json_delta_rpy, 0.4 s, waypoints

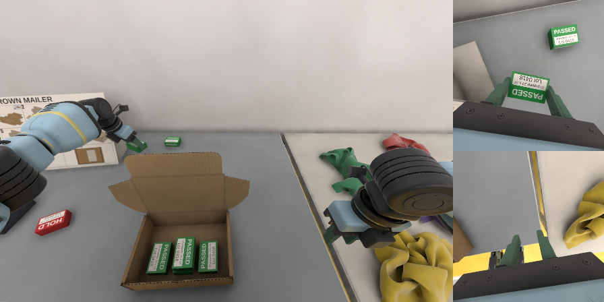R 333 -254 131, 0 0 -100, 0 -100 0, 35. L 733 396 77, 30 -14 -94, -44 -90 0, 70. Base. Head 0 42. Camera 198 0 516, 74 0 -67, 0 -100 0

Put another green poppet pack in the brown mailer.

{"right": {"position": {"x": -0.2, "y": 0.0, "z": 0.1}}, "left": {"position": {"x": -84.5, "y": -15.0, "z": 133.1}, "rotation": {"roll": 7.1, "pitch": -13.7, "yaw": -11.2}, "grip": 0.52}, "base": {"forward": -0.1, "left": 0.2, "turn_left": 0.0}}
